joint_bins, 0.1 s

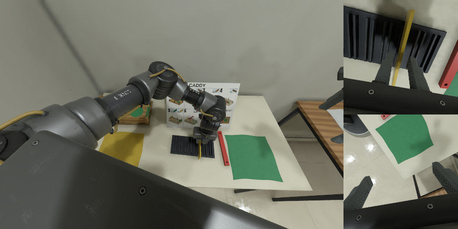R joints 140 43 -131 115 -72 30 -115, 461 -346 440, 0 0 -100, 100 -1 0, 110. L joints 77 -7 -112 80 -68 -9 11, 443 -31 82, 0 0 -100, 24 -97 -1, 28. Torso joints 917. Head 20 55. Camera 118 24 753, 54 20 -82, 34 -94 0

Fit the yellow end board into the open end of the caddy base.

128 128 128 128 128 128 128 255 125 128 127 126 131 126 126 64 128 128 128
